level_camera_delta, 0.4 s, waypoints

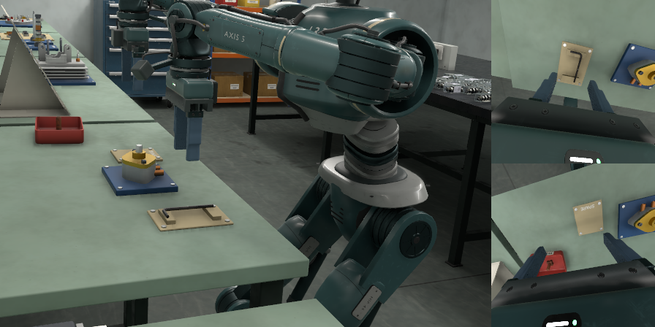R -240 253 1432, 0 100 0, 37 0 -93, 110. L -80 288 1025, 0 100 0, -38 0 93, 59. Base. Camera 417, 2 29 96, 100 -7 0

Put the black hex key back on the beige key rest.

R500500500 L507467493500500500551 B500500500
